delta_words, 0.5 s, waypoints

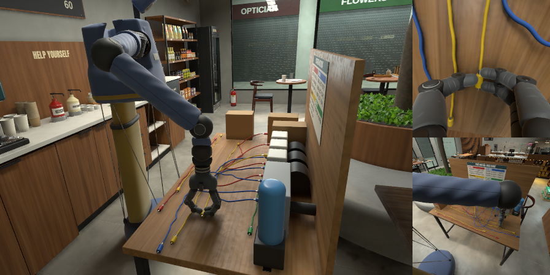R -41 626 851, -2 100 -7, 99 1 -16, 4, tips 0 -18 160, 15 7 161, -15 10 162. Base. Camera 637, -2 34 94, 100 5 0

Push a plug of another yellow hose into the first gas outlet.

R left 1 down 2 tipaway 0 close 4t500516489i500490491m500486490 B500500500
